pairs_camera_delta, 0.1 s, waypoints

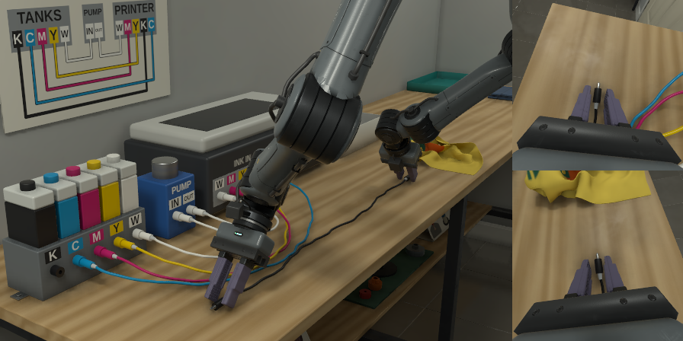R 404 10 1797, 35 56 75, 84 17 -52, 26. L -60 216 1146, -38 89 -27, -81 -18 56, 26. Base. Camera 570, 0 -95 -30

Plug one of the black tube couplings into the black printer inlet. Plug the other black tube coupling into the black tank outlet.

R: position x=+0 y=-1 z=+0 rotation rx=+0.1 ry=-0.1 rz=+0.2 grip=-26 | L: position x=+0 y=+0 z=+0 rotation rx=+0.0 ry=-0.1 rz=+0.0 grip=-26 | base forward=+0 left=+0 turn_left=+0.0
